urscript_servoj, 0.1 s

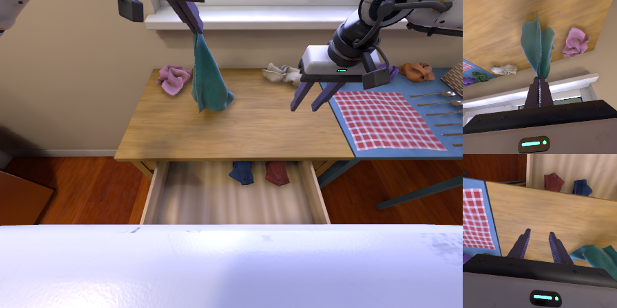R joints 111 48 -104 109 -89 80 -119, 495 -208 957, 26 0 -97, 0 100 1, 50. L joints 94 29 -68 96 62 -86 50, 617 86 1102, 67 -16 -73, 22 98 -1, 4. Torso joints 316. Base. Head 0 58. Camera 139 0 1270, 53 0 -85, 0 -100 0
servoj([1.9405, 0.8347, -1.8127, 1.9093, -1.5546, 1.3899, -2.0731]) # right
rq_move(155) # right
servoj([1.6461, 0.5093, -1.1866, 1.6753, 1.0877, -1.5028, 0.8775]) # left
rq_move(247) # left
set_torso([0.316])
set_base([0.000, 0.000, 0.0000])
set_head([-0.0008, 1.0133])

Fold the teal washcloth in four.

servoj([1.9398, 0.8349, -1.8132, 1.9094, -1.5557, 1.3887, -2.0728]) # right
servoj([1.7114, 0.4947, -1.1498, 1.6925, 1.1116, -1.5788, 0.9058]) # left
rq_move(255) # left
